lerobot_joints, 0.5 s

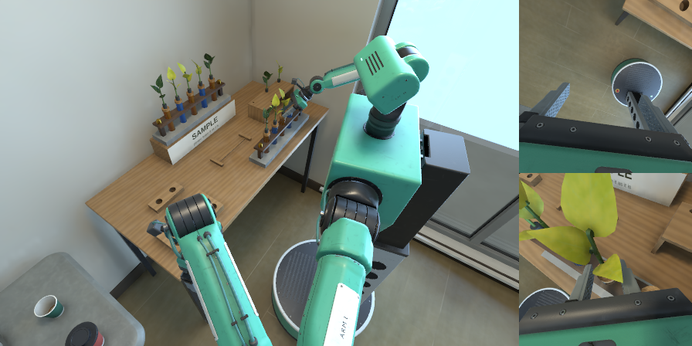R joints 77 108 -101 124 96 -24 -21, 434 -485 1023, 63 32 -70, 46 -89 1, 38. L joints 4 92 20 128 107 -108 41, 364 432 1222, 0 0 -100, 0 -100 0, 110. Torso joints 731. Base. Camera 157 639 1852, 23 -62 -75, -94 -35 0
{"right_j1.pos": 76.9, "right_j2.pos": 107.8, "right_j3.pos": -101.2, "right_j4.pos": 123.9, "right_j5.pos": 95.5, "right_j6.pos": -24.1, "right_j7.pos": -21.4, "right_grip.pos": 35, "left_j1.pos": 4.4, "left_j2.pos": 91.6, "left_j3.pos": 20.3, "left_j4.pos": 128.4, "left_j5.pos": 107.3, "left_j6.pos": -108.0, "left_j7.pos": 41.4, "left_grip.pos": 100, "t1.pos": 731.1, "forward.pos": 0.0, "left.pos": 0.0, "turn_left.pos": 0.0}

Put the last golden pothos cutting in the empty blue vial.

{"right_j1.pos": 78.2, "right_j2.pos": 115.9, "right_j3.pos": -99.9, "right_j4.pos": 124.2, "right_j5.pos": 104.0, "right_j6.pos": -27.4, "right_j7.pos": -29.5, "right_grip.pos": 35, "left_j1.pos": 4.2, "left_j2.pos": 91.9, "left_j3.pos": 20.2, "left_j4.pos": 128.3, "left_j5.pos": 107.3, "left_j6.pos": -107.7, "left_j7.pos": 41.3, "left_grip.pos": 100, "t1.pos": 731.1, "forward.pos": -0.2, "left.pos": -0.2, "turn_left.pos": 0.0}
